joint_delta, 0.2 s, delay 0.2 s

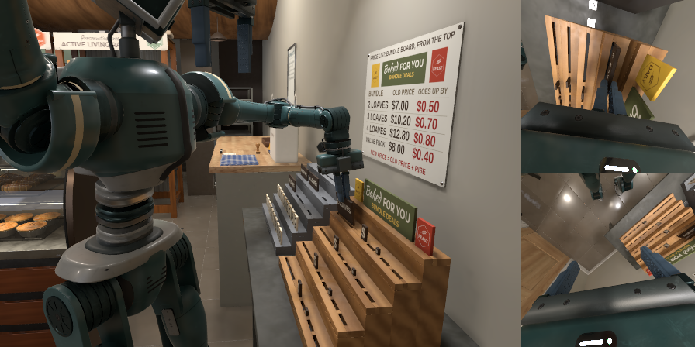R joints 144 29 -97 104 -39 98 -104, 301 -81 1343, 0 0 -100, 0 100 0, 110. L joints 68 76 -71 119 77 -85 -18, 408 341 1031, 15 2 -99, 86 49 14, 5. Torso joints 492. Base. Camera 571 -542 1288, -41 89 -22, 91 42 0

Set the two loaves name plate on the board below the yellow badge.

L495504499497512500494495
